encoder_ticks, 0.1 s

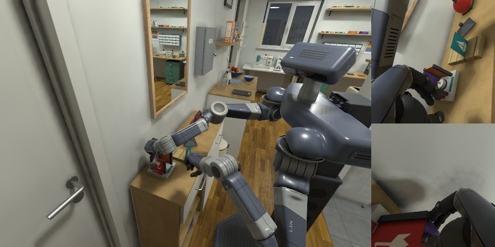R joints -28 88 -119 23 63 -81 60, 655 30 100, 2 -53 -85, 98 -16 12, 8, tips 15 34 124, 24 57 126, 6 58 125, -10 43 57, -22 41 52. L joints 80 55 -77 129 71 -66 -25, 418 165 166, 39 -6 -92, -48 84 -26, 16, tips 15 -31 124, 24 -62 125, 6 -62 125, -10 -40 66, -22 -39 59. Torso joints 568. Base. Camera 318 698 712, 21 -84 -49, -96 -26 3
1730,3045,690,2306,2763,1127,2727,8,15,34,124,24,57,126,6,58,125,-10,43,57,-22,41,52,2953,2674,1174,3514,2851,1300,1767,16,15,-31,124,24,-62,125,6,-62,125,-10,-40,66,-22,-39,59,568,0,0,2048

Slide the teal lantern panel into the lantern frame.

1730,3045,690,2306,2763,1126,2727,16,15,31,124,24,63,126,6,62,125,-10,43,60,-22,40,55,2953,2674,1174,3514,2851,1300,1766,16,15,-32,124,24,-62,125,6,-62,125,-10,-40,66,-21,-39,59,568,0,0,2048
